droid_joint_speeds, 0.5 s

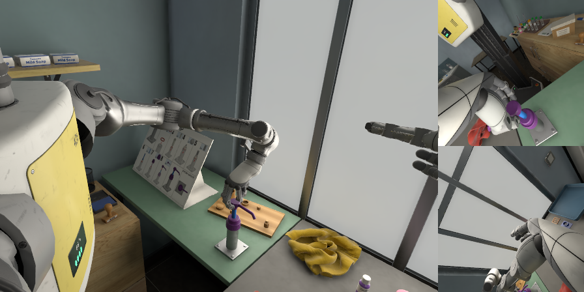R joints 46 32 4 106 -105 79 -88, 607 -79 1451, -3 100 -9, 91 -1 -41, 104, tips 9 -10 133, 25 112 135, 7 113 135, -11 113 131. L joints 44 62 -46 100 109 -102 -105, 504 341 1054, -1 0 -100, 87 49 0, 32, tips 15 -26 133, 27 -74 135, 6 -74 134, -11 -46 60. Torso joints 919. Base. Camera 238 -372 1598, 25 88 -41, 97 -26 4

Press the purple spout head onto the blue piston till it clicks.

[0.00, 0.00, 0.00, 0.00, 0.00, 0.00, 0.00, 0.00, 0.000, 0.000, 0.000, 0.000, 0.000, 0.000, 0.000, 0.000, 0.000, 0.000, 0.000, 0.000, 0.00, 0.00, 0.00, 0.00, 0.00, 0.00, 0.00, 0.51, -0.004, 0.020, 0.001, -0.002, -0.021, 0.000, 0.002, -0.022, 0.003, 0.000, 0.005, 0.019, 0.000, 0.000, 0.000, 0.000]
